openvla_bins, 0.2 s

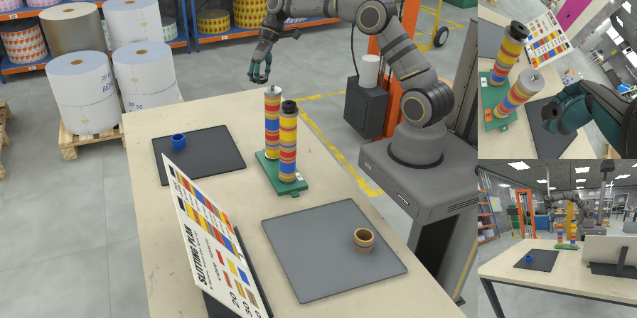R 72 -257 1334, 5 80 59, -67 47 -58, 33, tips 13 15 104, 18 61 105, 3 61 105. Base. Camera 1646, -5 -81 -59

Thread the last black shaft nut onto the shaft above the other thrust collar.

129 129 106 128 119 124 59 128 128 128 128 128 128 128 128 128 128 128 128
